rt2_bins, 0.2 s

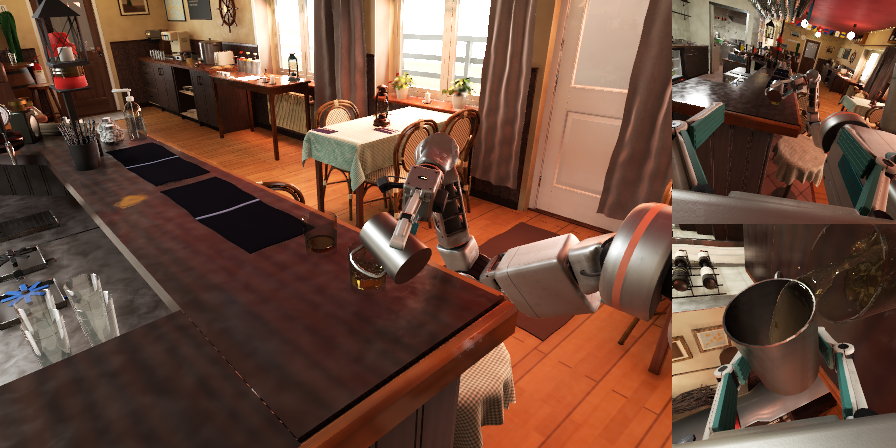R 382 -569 117, 81 37 -46, -35 -33 -88, 82. L 335 75 298, 3 -100 -7, -100 -3 1, 144. Camera 925 -64 539, -56 -70 -44, -77 64 -4

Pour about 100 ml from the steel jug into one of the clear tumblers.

0 128 128 129 133 129 128 127 128 128 128 128 128 128 0
